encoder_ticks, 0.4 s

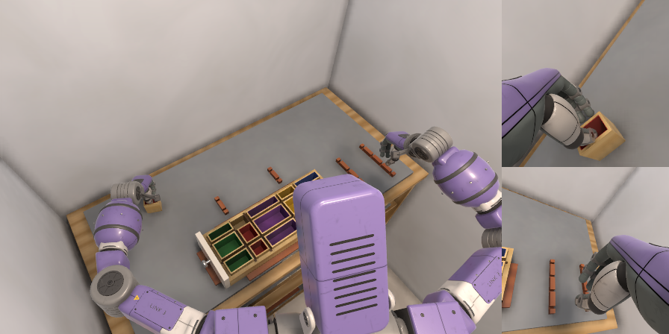R joints 127 63 -77 100 75 -79 36, 572 -299 265, 0 0 -100, 100 0 0, 16, tips 14 34 124, 21 67 125, 4 62 125, -10 40 66. L joints 107 67 -85 67 88 -46 0, 611 480 75, 0 0 -100, -100 0 0, 17, tips 15 -31 124, 24 -63 125, 6 -62 126, -10 -40 66. Torso joints 391. Base. Camera -24 179 1104, 58 -5 -81, -8 -100 0
3491,2769,1176,3185,2900,1147,2459,16,14,34,124,21,67,125,4,62,125,-10,40,66,3271,2808,1085,2813,3046,1525,2050,17,15,-31,124,24,-63,125,6,-62,126,-10,-40,66,391,0,0,2048

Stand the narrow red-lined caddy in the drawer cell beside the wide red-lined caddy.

3491,2769,1176,3185,2900,1147,2460,16,14,34,124,21,67,125,4,62,125,-10,40,66,3271,2808,1085,2812,3046,1524,2050,0,18,-51,119,21,-54,123,5,-53,122,-10,-40,67,391,0,0,2048
